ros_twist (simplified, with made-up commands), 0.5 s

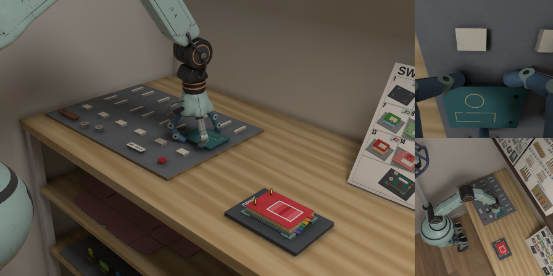R 512 -82 16, 6 -1 -100, 45 89 2, 91, tips 0 -36 138, 32 18 138, -77 44 143. Base. Camera -264 -878 580, 64 62 -44, 70 -71 2

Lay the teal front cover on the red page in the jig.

twist: {linear: {x: 0.000, y: 0.000, z: 0.000}, angular: {x: 0.00, y: 0.00, z: 0.00}}
gripper: {position: 0.084}
thumb: {thumb_x: 0.000, thumb_y: 0.000, thumb_z: 0.000}
index: {index_x: 0.000, index_y: 0.000, index_z: 0.000}
middle: {middle_x: 0.013, middle_y: -0.008, middle_z: 0.002}
cmd_vel: {linear: {x: 0.000, y: 0.000}, angular: {z: 0.000}}
